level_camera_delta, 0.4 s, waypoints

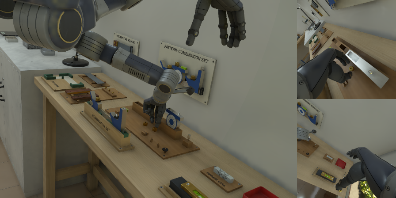R 151 93 679, 0 100 0, 83 0 56, 96, tips 15 -12 123, 21 106 124, 4 106 125, -13 107 122, -28 104 102. L 89 494 1086, 0 100 0, 25 0 -97, 26, tips 15 -26 124, 24 -68 126, 6 -67 125, -10 -40 66, -21 -39 60. Base. Camera 534, 4 34 94, 99 -12 0

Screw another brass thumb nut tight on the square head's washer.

R500500500500500500500 L500523501500500500501t500500500i500500500m500500500r500500500l500500500 B500500500
